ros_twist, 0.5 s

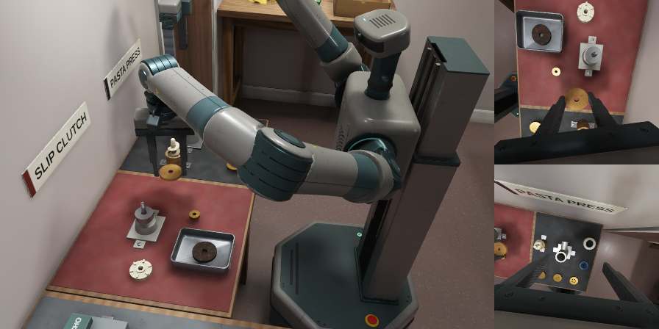R 613 -38 252, 0 0 -100, 0 -100 0, 128. L 570 276 102, 0 0 -100, 98 18 0, 55. Base. Camera 330 1034 770, 5 -77 -64, -99 -10 4

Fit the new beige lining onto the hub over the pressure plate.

right_twist: {linear: {x: 0.000, y: 0.001, z: 0.000}, angular: {x: 0.00, y: 0.00, z: 0.00}}
right_gripper: {position: 0.128}
left_twist: {linear: {x: 0.064, y: 0.170, z: -0.003}, angular: {x: 0.01, y: 0.01, z: 0.23}}
left_gripper: {position: 0.046}
cmd_vel: {linear: {x: 0.000, y: 0.000}, angular: {z: 0.000}}
